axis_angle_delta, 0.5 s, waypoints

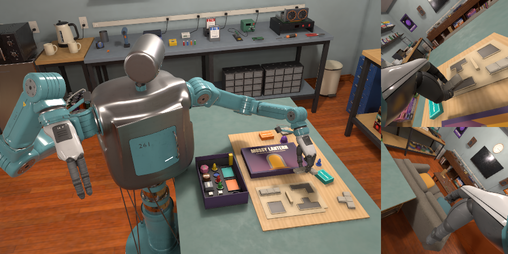R 489 -287 474, 0 0 -100, 100 0 0, 96, tips 15 -12 123, 21 106 124, 4 106 125. L 428 536 86, 10 -8 -99, -99 8 -11, 11, tips 15 -29 124, 16 -65 125, 6 -45 62. Base. Camera 1099 -266 958, -76 34 -56, 44 89 -6

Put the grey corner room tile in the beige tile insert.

right position: 0.0 0.0 0.0; rotation: -0.75 0.30 -0.59 0.1
left position: 2.5 -2.7 -1.5; rotation: -0.06 -0.07 -1.00 15.9; gripper: 0.0; thumb: 0.1 -1.0 -0.2; index: 0.1 1.1 -0.3; middle: 0.0 0.0 0.0
base: 0.0 0.0 0.0
